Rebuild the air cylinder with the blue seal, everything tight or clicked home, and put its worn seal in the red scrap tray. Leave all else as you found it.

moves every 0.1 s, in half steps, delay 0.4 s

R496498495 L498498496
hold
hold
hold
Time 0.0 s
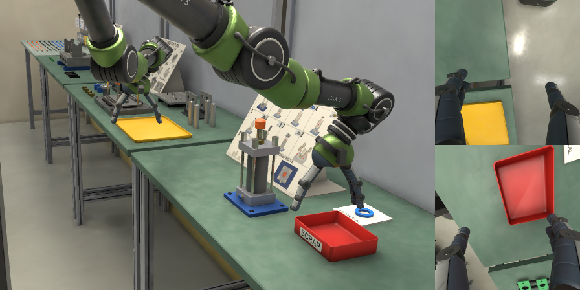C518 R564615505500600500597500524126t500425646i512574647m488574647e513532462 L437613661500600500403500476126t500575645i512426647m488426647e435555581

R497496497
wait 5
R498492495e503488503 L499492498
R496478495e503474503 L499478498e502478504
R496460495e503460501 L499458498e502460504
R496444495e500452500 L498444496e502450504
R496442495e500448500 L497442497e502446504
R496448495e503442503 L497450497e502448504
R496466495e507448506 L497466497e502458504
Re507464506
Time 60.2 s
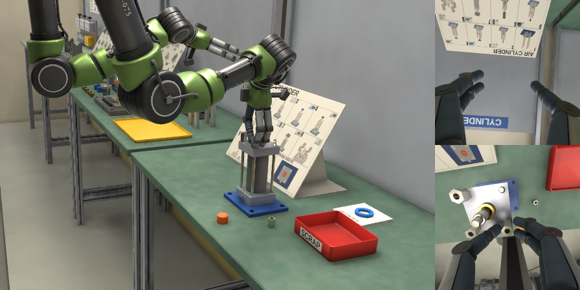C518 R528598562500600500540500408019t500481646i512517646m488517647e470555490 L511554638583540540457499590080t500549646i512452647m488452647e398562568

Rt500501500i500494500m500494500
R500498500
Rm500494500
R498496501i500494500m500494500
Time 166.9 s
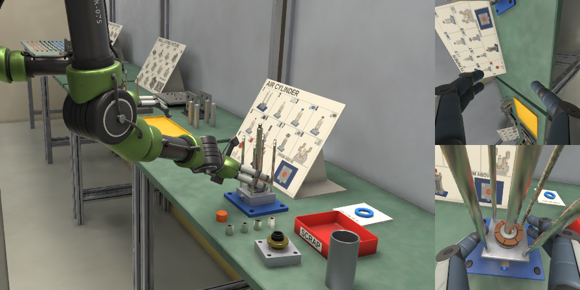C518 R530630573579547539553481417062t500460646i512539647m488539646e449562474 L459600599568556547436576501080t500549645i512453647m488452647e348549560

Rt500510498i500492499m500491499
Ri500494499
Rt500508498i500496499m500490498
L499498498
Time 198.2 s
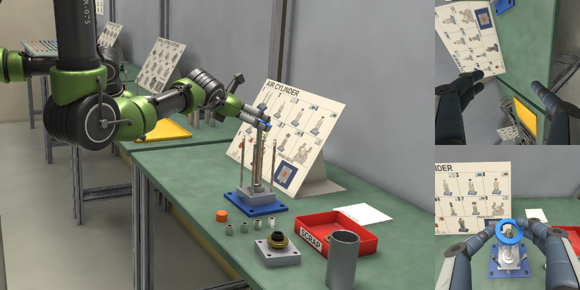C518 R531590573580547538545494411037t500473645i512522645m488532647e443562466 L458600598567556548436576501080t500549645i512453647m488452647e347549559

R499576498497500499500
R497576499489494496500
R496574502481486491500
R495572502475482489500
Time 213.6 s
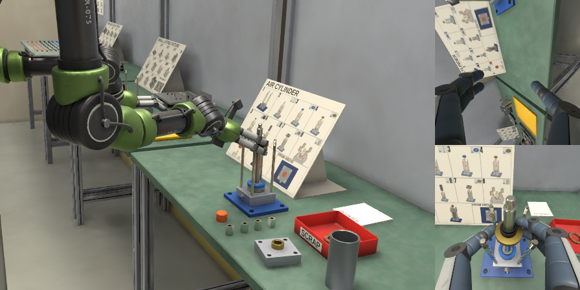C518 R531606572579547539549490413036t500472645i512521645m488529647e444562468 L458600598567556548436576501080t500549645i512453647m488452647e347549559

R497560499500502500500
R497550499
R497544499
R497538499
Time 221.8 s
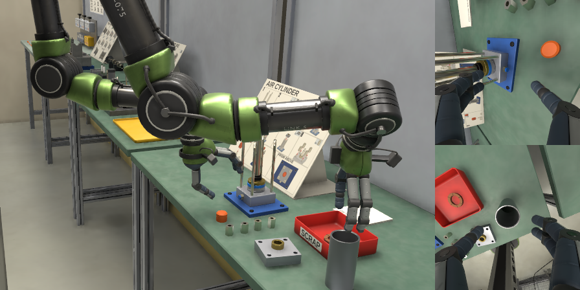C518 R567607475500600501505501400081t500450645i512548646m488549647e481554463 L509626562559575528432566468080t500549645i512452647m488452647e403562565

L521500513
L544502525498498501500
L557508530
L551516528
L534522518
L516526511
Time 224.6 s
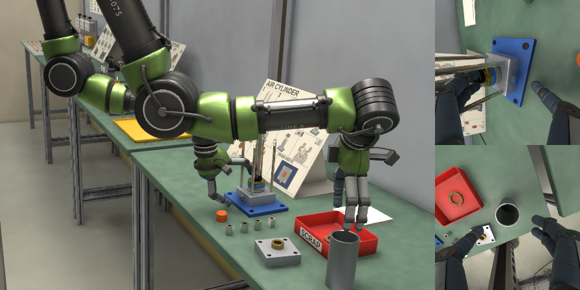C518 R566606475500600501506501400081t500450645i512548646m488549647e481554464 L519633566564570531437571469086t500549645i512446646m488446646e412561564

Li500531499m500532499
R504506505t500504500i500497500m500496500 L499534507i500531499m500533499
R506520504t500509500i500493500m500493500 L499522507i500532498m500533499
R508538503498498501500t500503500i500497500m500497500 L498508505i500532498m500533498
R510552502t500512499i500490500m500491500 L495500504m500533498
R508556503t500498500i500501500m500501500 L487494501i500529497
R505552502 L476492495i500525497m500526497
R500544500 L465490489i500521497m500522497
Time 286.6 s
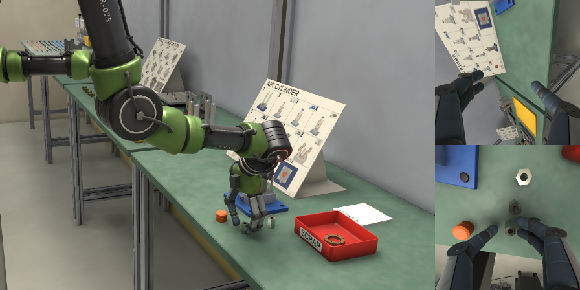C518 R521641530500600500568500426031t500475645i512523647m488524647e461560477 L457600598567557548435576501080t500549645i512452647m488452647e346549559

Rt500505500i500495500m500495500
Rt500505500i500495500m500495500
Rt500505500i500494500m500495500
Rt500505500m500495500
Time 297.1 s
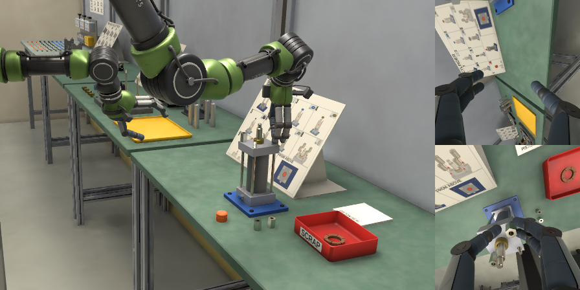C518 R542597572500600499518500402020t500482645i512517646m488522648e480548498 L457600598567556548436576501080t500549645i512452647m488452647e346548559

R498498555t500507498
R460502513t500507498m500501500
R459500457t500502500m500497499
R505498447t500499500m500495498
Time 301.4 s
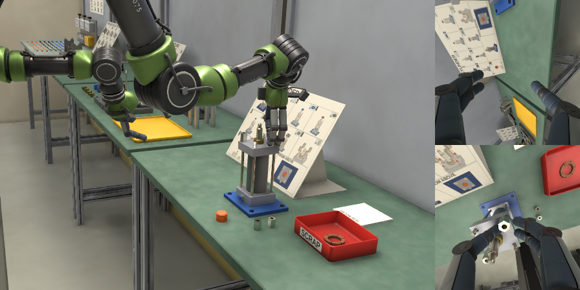C518 R539598566500600500518500402021t500480646i512517647m488518647e476552494 L458600598567557548435576501080t500549645i512452647m488452647e346548559

R505500446
R547496477t500499500
R535496530
R496498556t500507498
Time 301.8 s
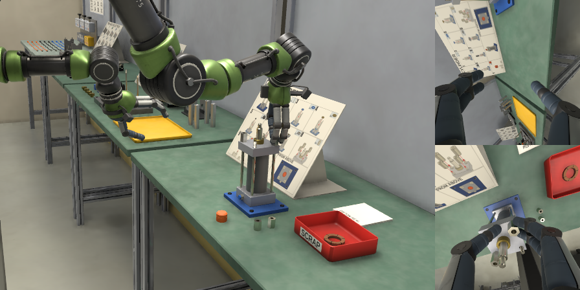C518 R541597572501600500518500402021t500482645i512518647m488521647e479549498 L458600598567557548435576501080t500549645i512452647m488452647e346549559

R458502514t500507498
R459500457t500502500
R505498446m500495499
R549496477t500499501
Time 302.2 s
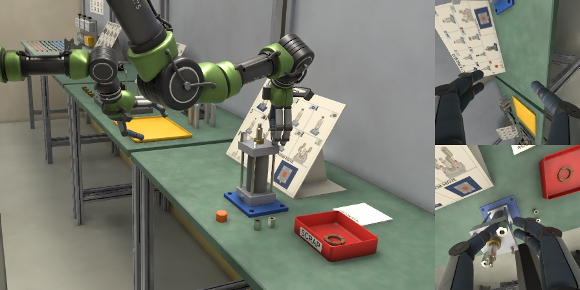C518 R543597568500600500519500402023t500477646i512517647m488517646e480549496 L456600598568556548436577501080t500549645i512452647m488452647e346548559

R536496532m500499500
R498498555t500506498
R458502514t500507498m500501500
R457500458t500502499m500498499
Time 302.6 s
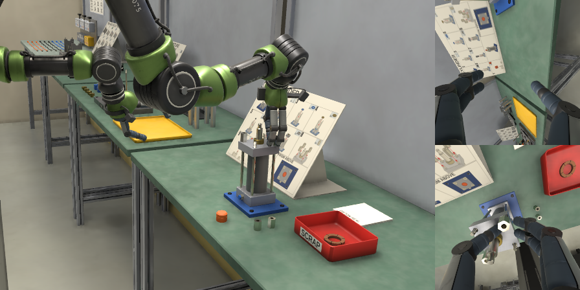C518 R539598566500600500518500402021t500480646i512518647m488518647e476552494 L458600598567557548435576501080t500549645i512452647m488452647e346548559

R505498446m500495499
R549496477t500499500
R538494531m500499500
R499498557t500506499
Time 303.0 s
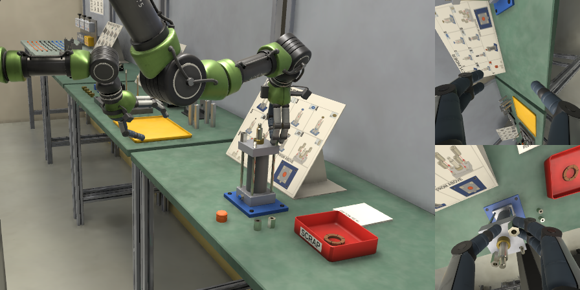C518 R541597572500600500518500402021t500482645i512518647m488521648e479549498 L458600598567557548435576501080t500549645i512452647m488452647e346549559

R459502516t500507499
R457500458t500502500
R505498446i500499500
R547496477t500499500
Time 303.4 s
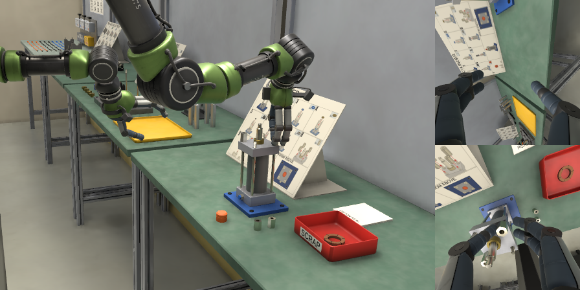C518 R543597568500600500519500402024t500477646i512517647m488517647e480549496 L456600598567556548436577501080t500549645i512452647m488452647e346548559

R535496530
R498498555t500506498
R460502513t500506498
R459500457t500502500
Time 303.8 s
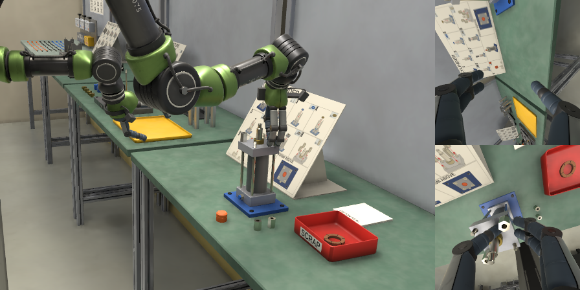C518 R539598566500600500518500402021t500480646i512518647m488518647e476552494 L458600598567557548435576501080t500549645i512452647m488452647e346548559

R505500446i500499499
R549496477t500499500
R536494532
R499498557t500507498
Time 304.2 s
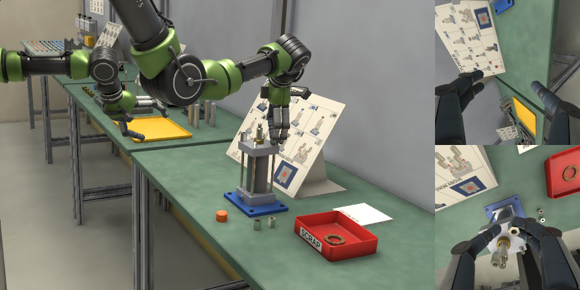C518 R541597572500600500518500402022t500481645i512519647m488522648e479549498 L458600598567557548435576501080t500549645i512452647m488452647e346549559

R459502516t500507498
R459500457t500502499
R505500446t500500501
R549496477t500499501
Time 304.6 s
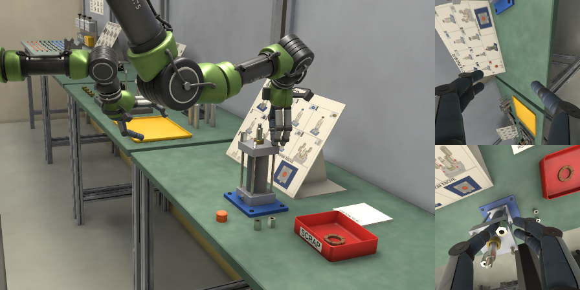C518 R543597568500600500519500402024t500476647i512517646m488518647e480549496 L456600598568556548436577501080t500549645i512452647m488452647e346548559

R535496530
R498498555t500506498
R458502514t500506498
R459500457t500502499
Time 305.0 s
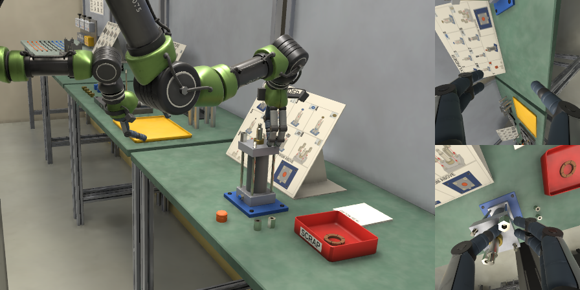C518 R539598566500600500518500402021t500480646i512518647m488518647e476552494 L458600598567557548435576501080t500549645i512452647m488452647e346548559

R505500446
R549496478i500498500
R536496532t500502500
R497498558t500507499
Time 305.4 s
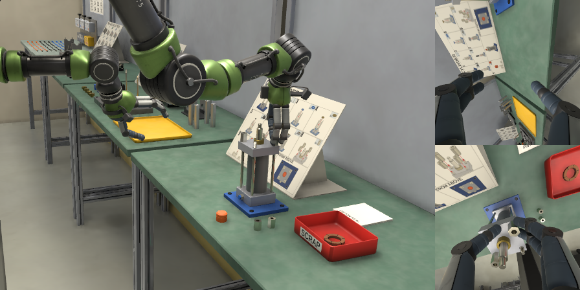C518 R541598572501600500518500402022t500481645i512519647m488522648e479549498 L458600598567557548435576501080t500549645i512452647m488452647e346549559

R477502532t500506499
R485500487t500502499
R497498469m500492498
R498496475t500499500m500494498
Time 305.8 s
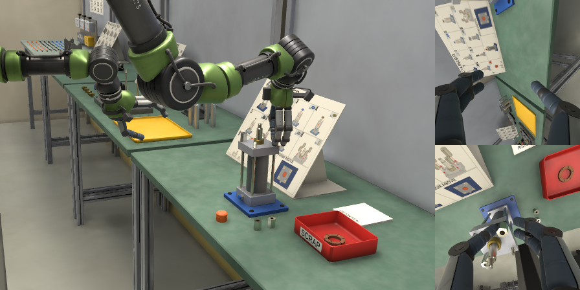C518 R543597568500600500518500402023t500477646i512518647m488518647e480549496 L456600598567556548436577501080t500549645i512452647m488452647e346548559

Rm500498500
R498498496m500501500
hold
R498500495m500501500
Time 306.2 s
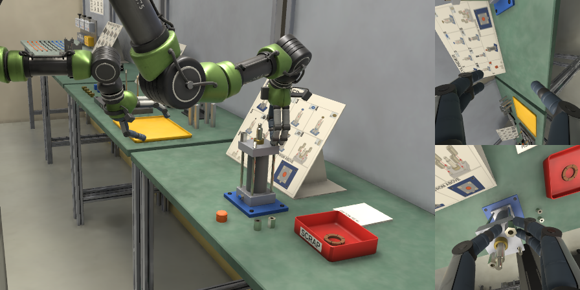C518 R542598569500600500518500402019t500482645i512517647m488519647e479550496 L458600598567557548435576501080t500549645i512452647m488452647e346548559

R481498482
R471498469
R509498476
R553498501t500502499
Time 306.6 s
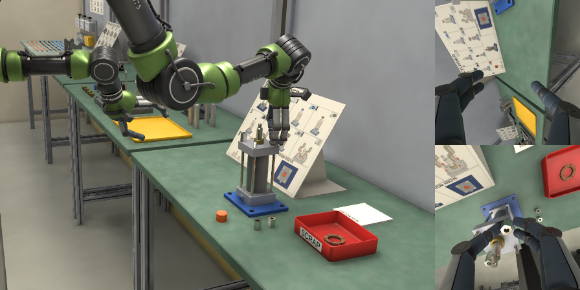C518 R541598569500600500518500402019t500481646i512517647m488517646e478550496 L457600598567556548436576501080t500549645i512452647m488452647e346548559

R542498541t500503499
R502498560t500507498
R461502515
R457498458t500501500
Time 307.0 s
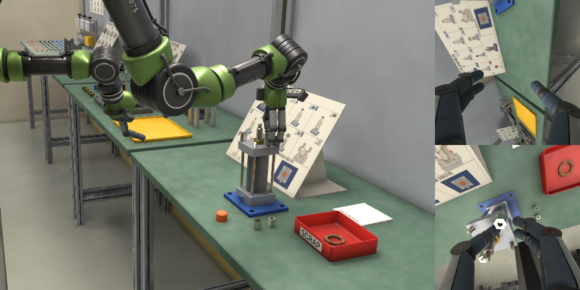C518 R539598565500600500518500402021t500479646i512517647m488518646e476552493 L457600598567557548436576501080t500549645i512452647m488452647e346548559

R503498446m500493499
R549494477m500497500
R535496530m500499500
R496498556
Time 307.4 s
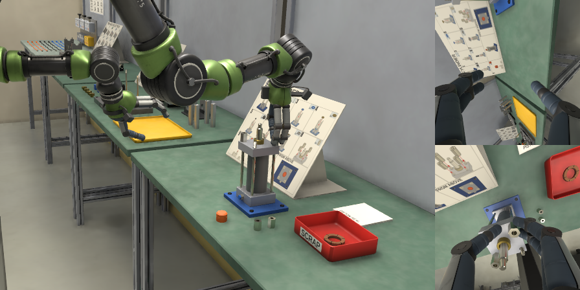C518 R541598572500600500518500402021t500482645i512518647m488523648e479549498 L458600598567557548435576501080t500549645i512452647m488452647e346549559

R459502516t500506499
R459500457t500501500
R505500446501500502500m500494498
R549496478m500498499
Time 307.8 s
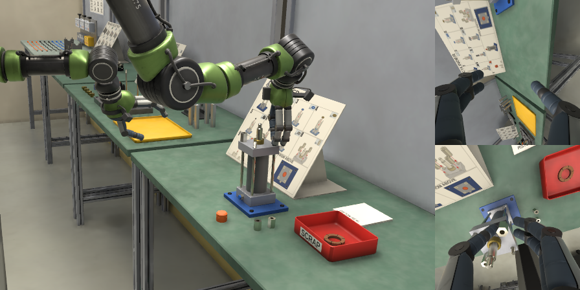C518 R543597568500600500518500402023t500477646i512518647m488517647e480549496 L456600598568556548436577501080t500549645i512452647m488452647e346548559

R536496532
R496498556t500507498
R456502515t500506498
R457498458t500502500m500498500
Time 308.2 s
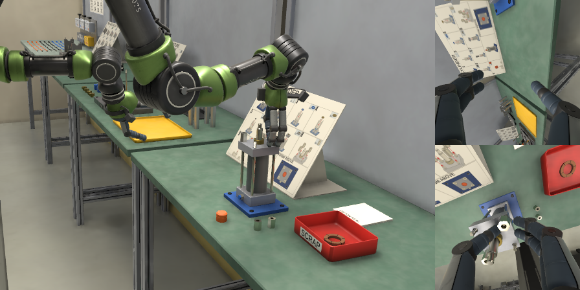C518 R539598566500600500518500402022t500479646i512518647m488518647e476552494 L458600598567557548435576501080t500549645i512452647m488452647e346548559

R505498446m500494499
R551496478t500499500m500498500
R538496531
R496498556t500507498
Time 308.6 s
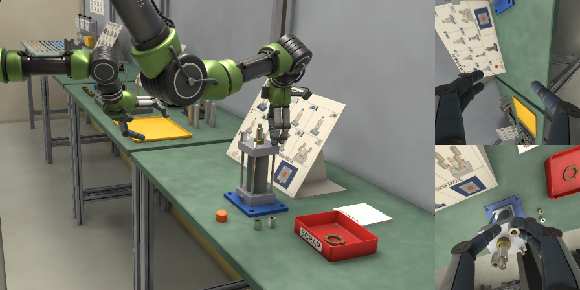C518 R541598572500600500518500402022t500481645i512519647m488522647e479549498 L458600598567557548435576501080t500549645i512452647m488452647e346549559

R456502515
R457500458
R505498446t500501500m500494498
R549496478t500499500m500498499
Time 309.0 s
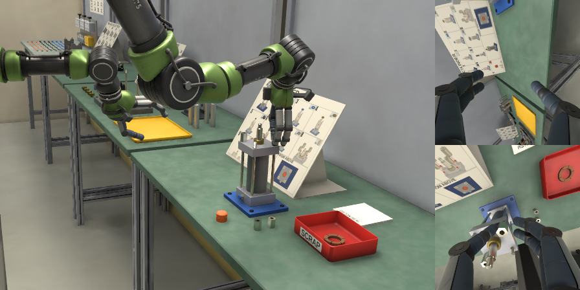C518 R544597568500600500519500402024t500477647i512518647m488517647e481549497 L456600598567556548436577501080t500549645i512452647m488452647e346548559

R536496532
R500498559t500507498
R477502532t500506499
R485500487t500502500
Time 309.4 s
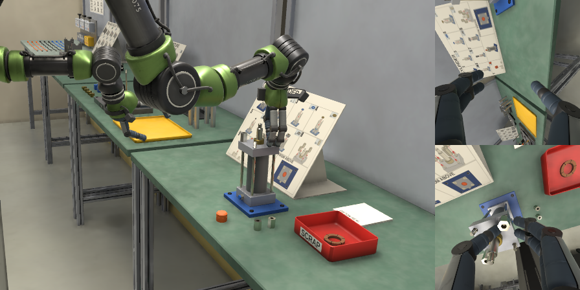C518 R539598566500600500518500402022t500479646i512518647m488518647e476552494 L458600598567557548435576501080t500549645i512452647m488452647e346548559

R497496469m500492498
R497492477m500493499
R499480492m500498500
R499472498
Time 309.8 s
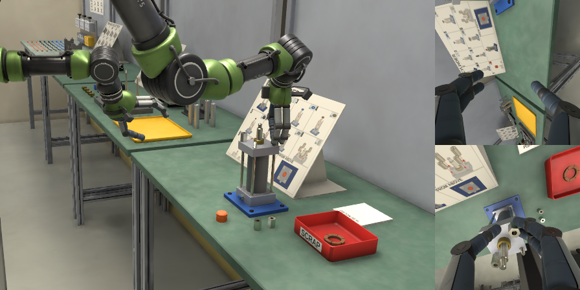C518 R542598572499600499518500402023t500481645i512518647m488524648e480548499 L458600598567557548435576501080t500549645i512452647m488452647e346549559

R501468497m500501500
R501470497
R499478498m500501500
hold
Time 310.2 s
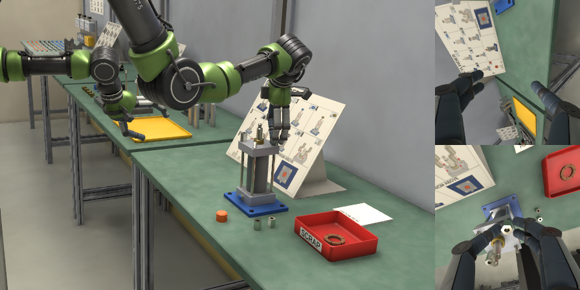C518 R541597569500600500518500402018t500481646i512517647m488516646e479550496 L457600598567556548436576501080t500549645i512452647m488452647e346548559

hold
hold
hold
hold
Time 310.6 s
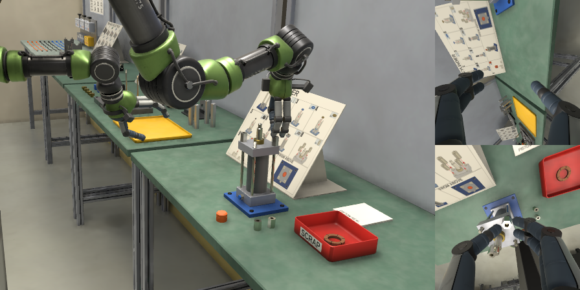C518 R542592569500600500518500402019t500482646i512517647m488517646e479550497 L458600598567557548435576501080t500549645i512452647m488452647e346548559

hold
R499508498
R497516499
R497524499
R497524499
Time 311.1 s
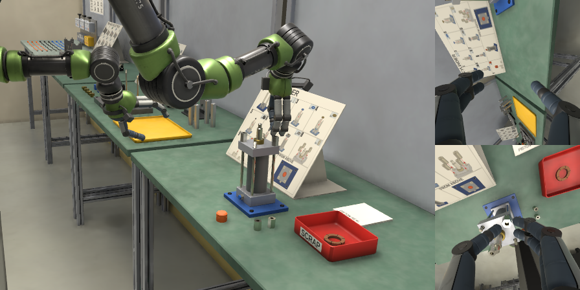C518 R541591569500600500518500402019t500482646i512517647m488517646e479549497 L457600598567557548436576501080t500549645i512452647m488452647e346548559

R499520498
R496514495
R478508479
R470504467
